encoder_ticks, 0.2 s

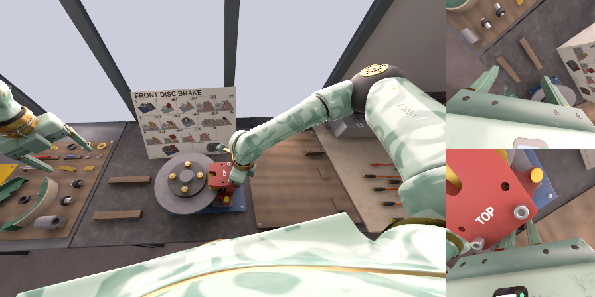R joints 91 30 -121 118 91 -74 58, 338 -124 74, 0 0 -100, 83 -56 0, 23. L joints 89 69 -83 107 125 -112 107, 430 368 246, 0 0 -100, 53 -85 0, 89. Torso joints 402. Base. Head -12 54. Camera 117 -15 602, 57 -12 -81, -21 -98 0
3080,2395,669,3396,3079,1206,2713,23,3059,2832,1098,3269,3475,768,3262,89,402,0,0,2048,1912,2663

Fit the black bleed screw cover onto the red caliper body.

3087,2397,670,3401,3087,1203,2714,23,3059,2832,1098,3269,3474,769,3262,89,402,0,0,2048,1913,2663
